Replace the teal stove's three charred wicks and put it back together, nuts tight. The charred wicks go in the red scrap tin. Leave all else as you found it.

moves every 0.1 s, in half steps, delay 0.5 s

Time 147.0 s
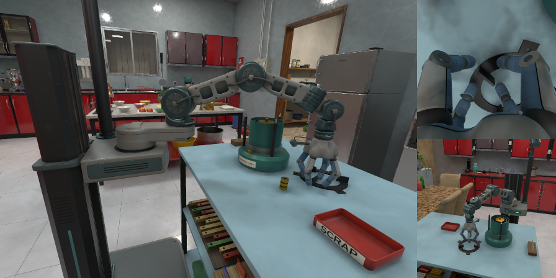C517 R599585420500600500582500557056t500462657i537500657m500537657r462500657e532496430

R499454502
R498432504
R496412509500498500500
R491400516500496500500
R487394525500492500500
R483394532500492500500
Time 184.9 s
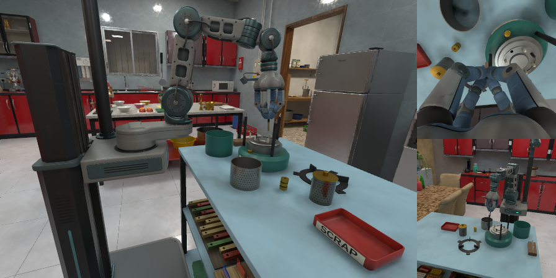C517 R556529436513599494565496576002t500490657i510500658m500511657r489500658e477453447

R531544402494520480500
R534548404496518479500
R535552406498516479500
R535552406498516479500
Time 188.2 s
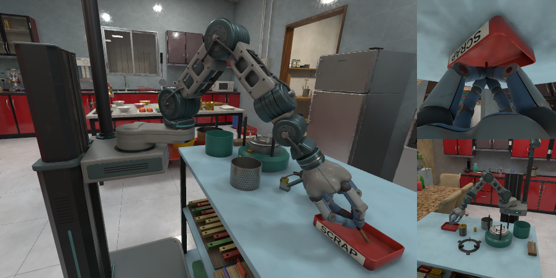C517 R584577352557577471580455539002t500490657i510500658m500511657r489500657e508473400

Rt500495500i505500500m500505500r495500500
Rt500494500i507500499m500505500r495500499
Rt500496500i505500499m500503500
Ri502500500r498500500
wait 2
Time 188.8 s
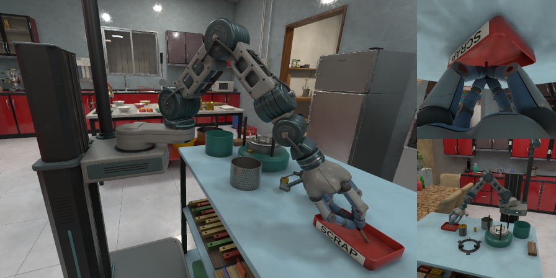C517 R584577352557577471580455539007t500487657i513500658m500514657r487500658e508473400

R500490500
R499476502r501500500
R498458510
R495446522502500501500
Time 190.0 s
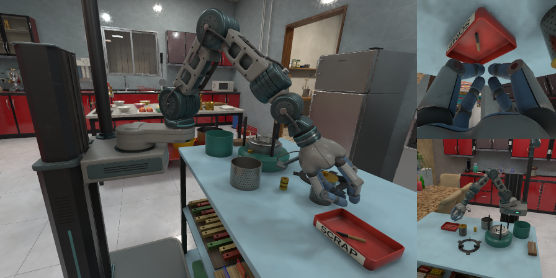C517 R581562363554579472582457537016t500482657i517500658m500518657r483500658e499462414

R479446596506502511500
R478446598506502511500
R478444598507500510500
R478444598507500510500e462494551
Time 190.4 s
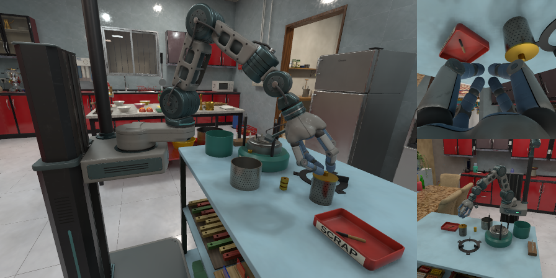C517 R576551383549584475585461534017t500482657i517500658m500518657r482500658e489456429

R478448598506502511500e468496547
R479452600506502511500e473498541
R478460602508500512500e477500536
R477466604508500512500
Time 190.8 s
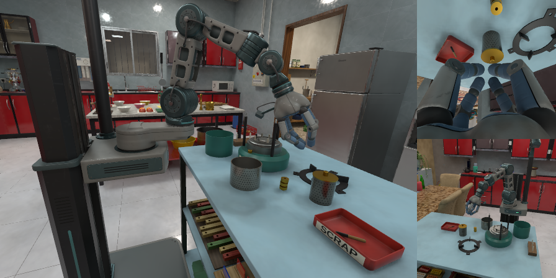C517 R571540403542588478588466532017t500482657i517500658m500518657r482500658e479454441

R478476608506502511500
R479484611506502511500
R477494610506502511500
R479502609506500511500
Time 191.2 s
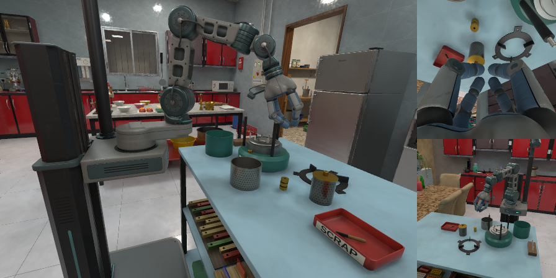C517 R565529423536591481591471530017t500482657i517500658m500518657r482500658e473453449

R479510609507500510500
R479518609507500510500
R478524607507502510500
R481528606506502511500
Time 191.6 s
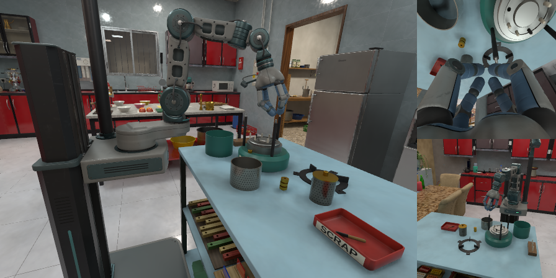C517 R560525445528595485593477528017t500482657i517500658m500518657r482500658e471453456

R481530606506500511500
R481530606507500510500
R479530605507502510500
R479530605507502510500
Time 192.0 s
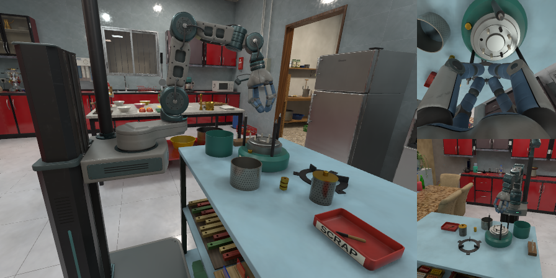C517 R555527468521597489595482527017t500482657i517500658m500518657r482500658e472454463

R481530606507500510500
R481530606507500510500
R480532603507500510500
R481538601507502510500
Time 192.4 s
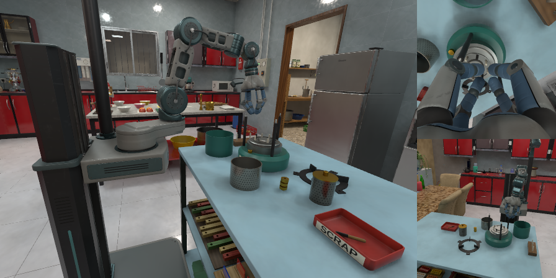C517 R550533490514599492596489525017t500482657i517500658m500518657r482500658e476456471

R483552591507502508500
R487568578506500507500
R492576551505500504500
R495574531
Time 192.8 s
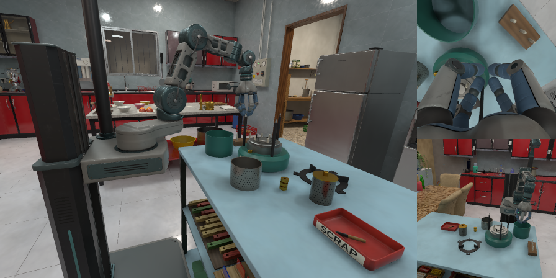C517 R546540512506600496597495524017t500482657i517500658m500518657r482500658e481461481

R497556512
R499534502
R501516498
hold
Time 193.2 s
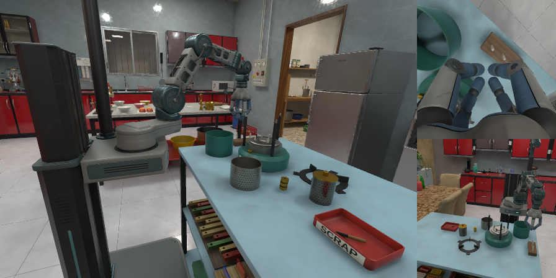C517 R542552530500600498597500523017t500482657i517500658m500518657r482500658e487467490

hold
hold
R501510498
R501524498
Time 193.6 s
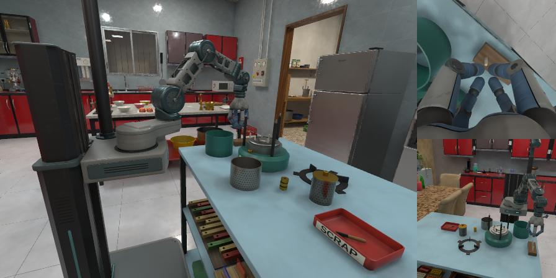C517 R541562533500600499597500523017t500482657i517500658m500518657r482500658e488470492

R500540500
R498548499
R498542499
R500528500
R500512500
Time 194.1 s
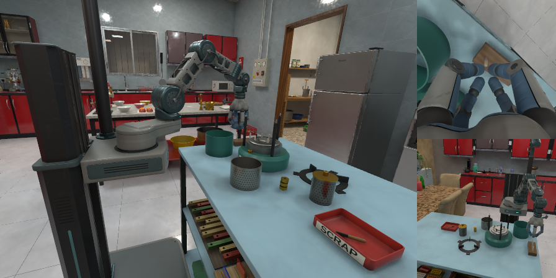C517 R541564533500600500597500523017t500482657i517500658m500518657r482500658e489470492

hold
hold
Rt500504500i494500499m500495500r505500500
hold
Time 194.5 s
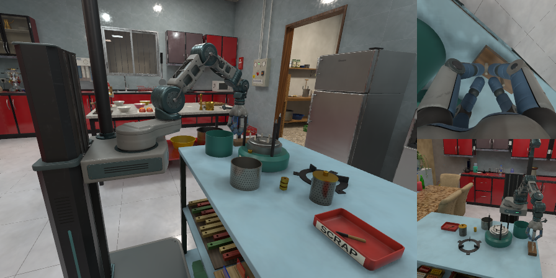C517 R541572533500600500597500523017t500482657i517500658m500518657r482500658e491473494

Rt500504500i494500500m500495500r505500500
Rt500504500i495500500m500495500r505500500
Rt500504500i495500500m500495500r505500500
Rt500505500i500500499m500495500r501500500
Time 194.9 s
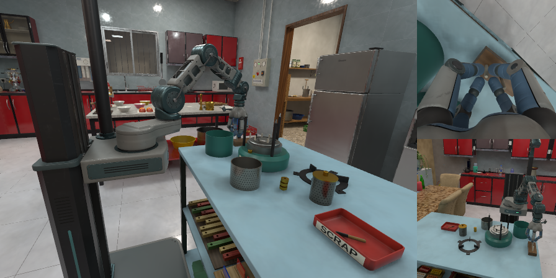C517 R541573533500600500597500523016t500482657i516500658m500517657r483500658e491473494

Rt500500499i500500499r500500499
Rt500505497i490500495m500491495r511500495
Rt500510494i482500491m500484490r519500490
Rt500515492i477500487m500479486r524500486
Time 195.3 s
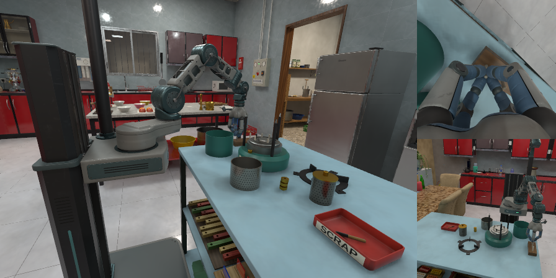C517 R541573533500600500597500523006t500487658i511500658m500512658r487500659e491473494

hold
Rr522500486
hold
hold
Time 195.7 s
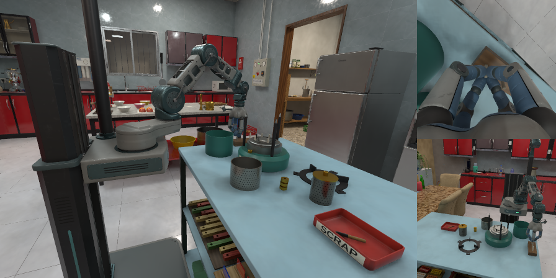C517 R541573533500600500597500523003t500488657i510500658m500510658r489500658e491473494

R500490500
R501478498
R501456498
R502440496
R503436484
R507440464
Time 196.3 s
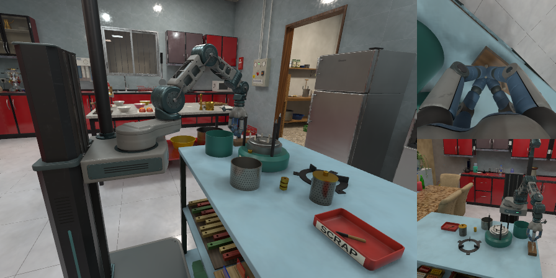C517 R541573533500600500597500523002t500489657i510500658m500509657r489500658e491473494

R514444439499502502500e486474463
R518446420499504502500
R520448411500504500500
R521448409500504500500
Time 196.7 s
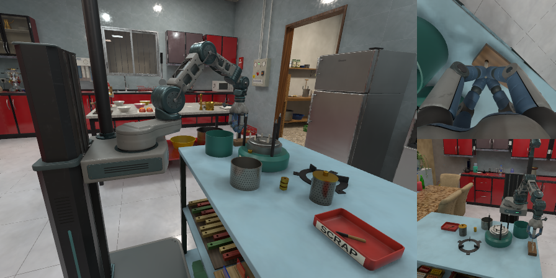C517 R541563532501600500597499523002t500489657i510500658m500509657r489500658e488469491

R520448406499504502500
R519450408499504502500
R518452405
R518452405500504500500
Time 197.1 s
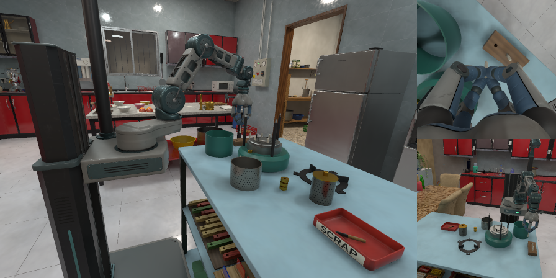C517 R544552519500600500598500521002t500489657i510500658m500509657r489500658e486463482

R517454403i478499487m499481488r522499487
R516458402497504501500i478499487m499481488r522499487
R514464401497504501500i478499486m499481487r522499486
R513468403500504500500i478499486m499481487r522499486
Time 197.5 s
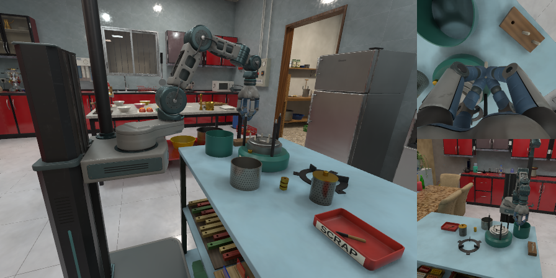C517 R549541500500600500598500518002t500489657i510500658m500509657r489500658e484459471

R511474413500504500500i478499486m499481487r522499486
R507480426t500513493i478499486m499481488r522499487
R503488449i478499486m499481488r522499486
R501494468i478499486m499481488r522499486
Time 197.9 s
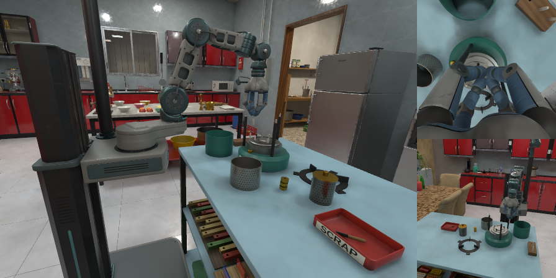C517 R552532479500600500599500516002t500489657i510500658m500510657r489500658e483456462

R502498486500502500500i478499486m499481488r522498486
Ri478498486m499481488r522498486
Ri478498486m499481488r522498486
Ri478498486m499481488r522498486
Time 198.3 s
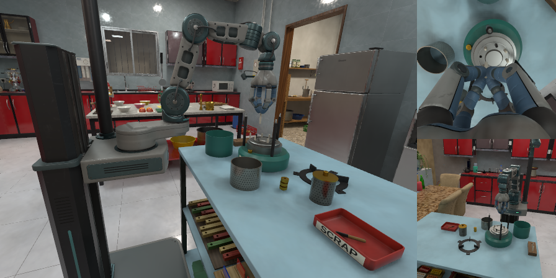C517 R555527462500600500599500514002t500489657i510500658m500510657r489500658e483455455

Ri478498486m499481489r522498487
R500504500i478498486m499481489r522498487
R500512500i478498486m499481489r522498487
R497530501i478498486m499481488r522498487
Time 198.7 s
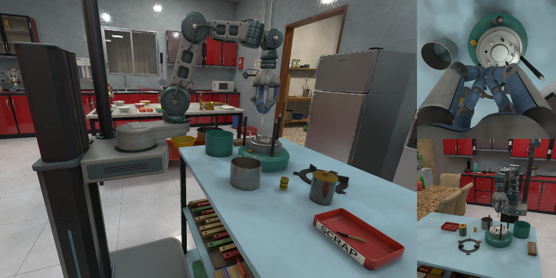C517 R555526459500600500599500513002t500489657i510500658m500510657r489500658e483455454

R497550501i478498486m498481488r522498487
R500562500i478498486m498481488r522498487
R500566500i478498486m498481488r522498486
R500558500i478498486m498481488r522498486
R500540500i478498486m498481488r522498486
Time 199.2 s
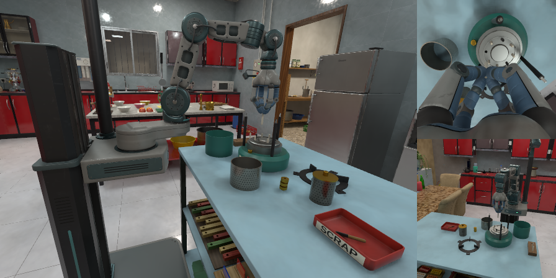C517 R555528459500600500599500513002t500489657i510500658m500510657r489500658e483455455

R498522499i478498486m498481488r522498487
Ri478498486m498481488r522498487
R500500500i478498486m498481488r522498487
Ri478498485m498481488r522498486
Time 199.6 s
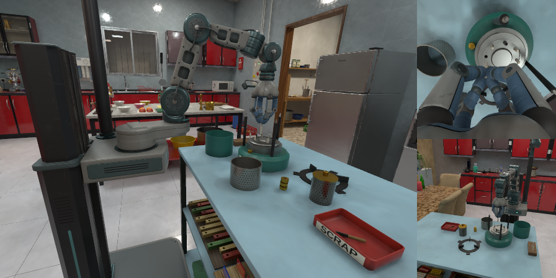C517 R555541460500600500599500513002t500489657i510500658m500510657r489500658e486456455

Ri478498485m498481488r522498486
R500500500i478498485m498481488r522498486
R500502500i478498486m498481488r522498486
R502506501t499513493i478498486m498481488r522498486
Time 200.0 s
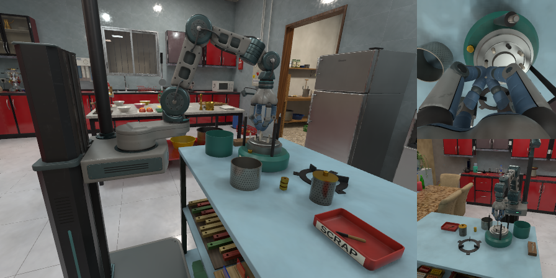C517 R555545460500600500599500513002t500489657i510500658m500510657r489500658e486457455

R502508501t499513493i478498486m498481488r522498486
R500508500t499513493i478498486m498481488r522498486
R500508500t499513493i478498486m498481489r522498487
R500510500i478498486m498481488r522498486
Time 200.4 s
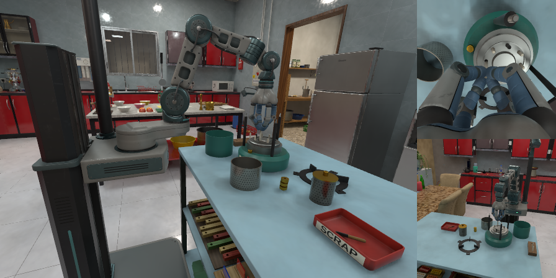C517 R555545460500600500599500513002t500489657i510500657m500510657r489500658e486457455

R500510500i478498486m498481488r522498486
R498510499i478498486m498481488r522497486
R498512499i478498486m498481488r522497486
R500512500i478498486m498481488r522497486
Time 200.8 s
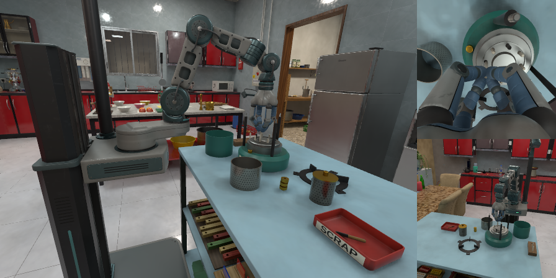C517 R555547460500600500599500513002t500489657i510500657m500510657r489500658e487457455

R500512500i478497486m498481488r522497486
R500510500i478497486m498482488r522497486e503504508
R500510500i478497486m498482488r522497486
R500510500i478497486m498482488r522497486
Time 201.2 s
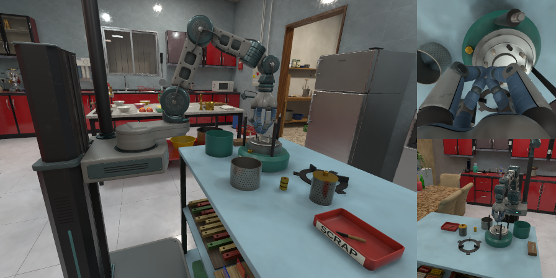C517 R555549460500600500599500513002t500489657i510500657m500510657r489500658e488457455

R499512497i478497486m497482489r522497486
R499512497i478497486m497482489r522497486
R500510500t499513492i478497486m497482489r522497486
R500510500t499513492i478497486m497482489r522497486
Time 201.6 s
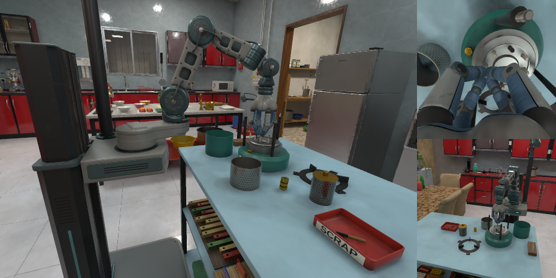C517 R555552460500600500599500513002t500489657i510500657m500510657r489500658e489458456

R500512500i478497486m497482489r522497486
R498512499t499513493i478497486m497482489r522497486
R500510500t499513493i478497486m497482489r522497486
R500510500t499513493i478497486m497482489r522497486
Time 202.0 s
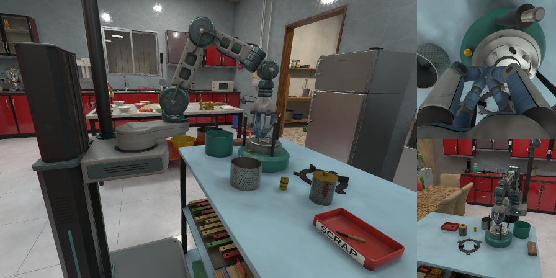C517 R555554459500600500599500513002t500489657i510500657m500510657r489500658e489458456

Rt499513493i478497486m497482489r522497486
Rt499513493i478497486m497482489r522497486
Rt499513493i478497486m497482489r522497486
Rt499513493i478497486m497482489r522497486
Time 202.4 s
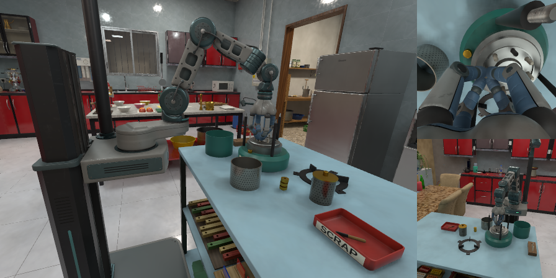C517 R555556459500600500599500513002t500489657i510500657m500510657r489500658e490458457

Rt499513493i478497486m497482489r522497486
Rt500507497i488498494m498491495r512498494
Rt500500499i501500500m500501500r501500500
Rt500498500i502500500m500502500r498500500
Rt500496500i504500500m500504500r496500500
Rt500496500i503500499r496500499
hold
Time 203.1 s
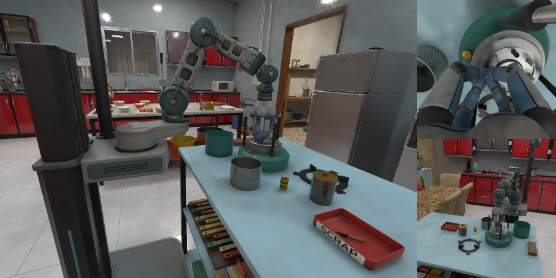C517 R555557459500600500599500513002t500489657i510500657m500510657r489500658e491459457

Rt500499500i503500500m500503500r497500500
Ri503500500r498500500
Rm500502500r499500500
hold
